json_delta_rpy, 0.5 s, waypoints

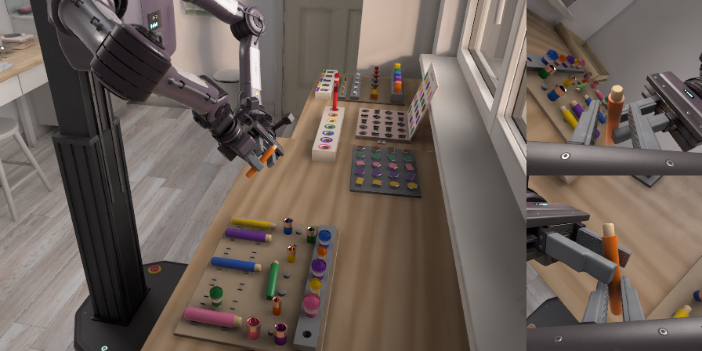R 373 -44 123, 37 43 -82, 75 -66 0, 14. L 392 -22 133, 25 -97 7, -65 -12 75, 33. Base. Camera 626 -1067 692, -19 85 -50, 98 22 0

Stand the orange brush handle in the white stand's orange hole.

{"right": {"position": {"x": -0.3, "y": 0.6, "z": -0.3}, "rotation": {"roll": -0.1, "pitch": 0.2, "yaw": 0.0}, "grip": 0.00}, "left": {"position": {"x": -0.1, "y": 0.5, "z": 0.1}, "rotation": {"roll": 0.0, "pitch": -0.6, "yaw": 0.0}, "grip": 0.00}, "base": {"forward": 0.4, "left": -0.6, "turn_left": 0.0}}
